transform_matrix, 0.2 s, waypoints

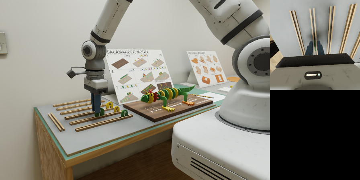R 511 226 51, 0 0 -100, 100 -1 0, 14. Base. Camera -97 521 293, 76 -61 -24, -62 -78 2
matrix: 0.014 1.000 -0.003 0.511 1.000 -0.014 -0.001 0.226 -0.001 -0.003 -1.000 0.051; gripper: 0.014
base: 0.000 0.000 0.000

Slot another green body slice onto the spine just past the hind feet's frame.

matrix: 0.025 1.000 0.007 0.511 1.000 -0.025 0.005 0.226 0.005 0.007 -1.000 0.045
base: 0.001 0.000 0.000
